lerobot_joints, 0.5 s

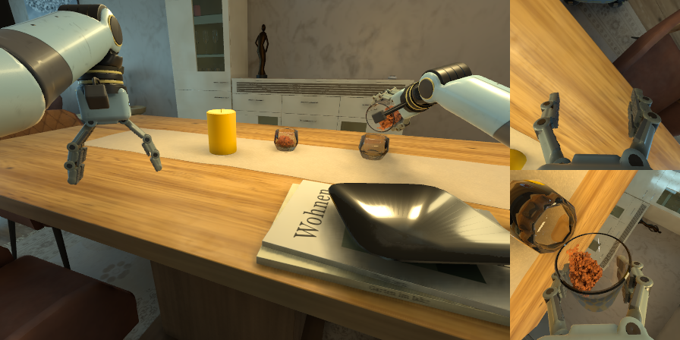R joints 39 46 73 25 -43 77, 692 -667 120, 84 -38 -39, 52 30 80, 79. L joints 74 -21 42 -7 -114 17, 634 28 62, -11 0 -99, 0 100 0, 104. Torso joints 277. Camera 168 -36 232, 86 -36 -37, -39 -92 0
{"right_j1.pos": 39.0, "right_j2.pos": 46.2, "right_j3.pos": 72.6, "right_j4.pos": 25.2, "right_j5.pos": -42.9, "right_j6.pos": 76.7, "right_grip.pos": 76, "left_j1.pos": 73.8, "left_j2.pos": -20.8, "left_j3.pos": 41.8, "left_j4.pos": -7.0, "left_j5.pos": -114.5, "left_j6.pos": 16.9, "left_grip.pos": 100, "t1.pos": 277.2}

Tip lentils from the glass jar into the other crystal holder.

{"right_j1.pos": 38.3, "right_j2.pos": 46.0, "right_j3.pos": 73.9, "right_j4.pos": 22.5, "right_j5.pos": -42.3, "right_j6.pos": 77.2, "right_grip.pos": 45, "left_j1.pos": 73.7, "left_j2.pos": -20.8, "left_j3.pos": 42.0, "left_j4.pos": -7.1, "left_j5.pos": -114.6, "left_j6.pos": 16.9, "left_grip.pos": 100, "t1.pos": 277.3}
